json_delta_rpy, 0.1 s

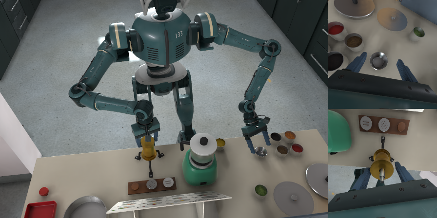R 464 -157 179, -1 -1 -100, 22 -98 0, 69. L 524 379 62, 67 21 -71, 30 -95 0, 86. Base. Camera 1149 -191 1107, -68 11 -73, 19 98 -2

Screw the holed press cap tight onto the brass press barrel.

{"right": {"position": {"x": -0.3, "y": -0.2, "z": -0.3}, "rotation": {"roll": 0.0, "pitch": -0.1, "yaw": 11.5}}}
